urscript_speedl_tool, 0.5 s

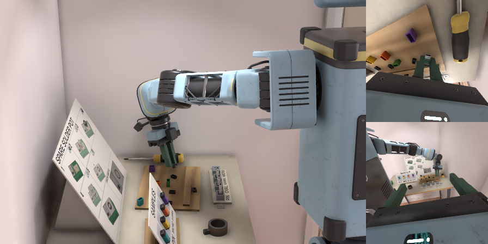R 549 604 1673, -99 10 3, 2 -6 100, 110. L -35 916 1778, 25 95 -20, 60 1 80, 14. Base. Camera 955, 0 40 92, 100 -1 0

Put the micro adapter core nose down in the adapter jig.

speedl(in_tool([0.000, 0.000, 0.000, 0.00, 0.00, 0.00]), a=5) # right
rq_move(0) # right
speedl(in_tool([-0.062, 0.029, -0.024, 0.13, 0.57, -0.23]), a=5) # left
rq_move(236) # left
set_base([0.000, 0.000, 0.000])
